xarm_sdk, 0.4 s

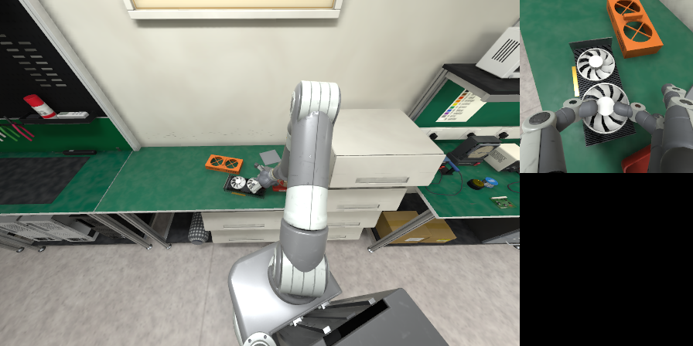R 566 -76 888, 50 39 -77, 63 -78 1, 23, tips 0 -26 158, 30 101 174, 0 21 160, -30 98 175. Camera 11 127 1693, 58 -25 -77, -39 -92 0
arm.set_servo_cartesian([565.9, -76.5, 888.2, 178.9, -39.4, 39.7])
arm.set_gripper_position(130)
arm.move_thumb(0.0, -25.5, 157.9)
arm.move_index(30.3, 100.8, 174.2)
arm.move_middle(0.0, 21.1, 160.0)
arm.move_ring(-30.3, 98.1, 175.3)

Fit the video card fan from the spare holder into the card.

arm.set_servo_cartesian([566.5, -78.0, 885.4, 178.9, -39.4, 39.7])
arm.set_gripper_position(49)
arm.move_thumb(0.0, -21.8, 156.6)
arm.move_middle(0.0, 15.2, 157.5)
arm.move_ring(-30.3, 97.8, 175.5)
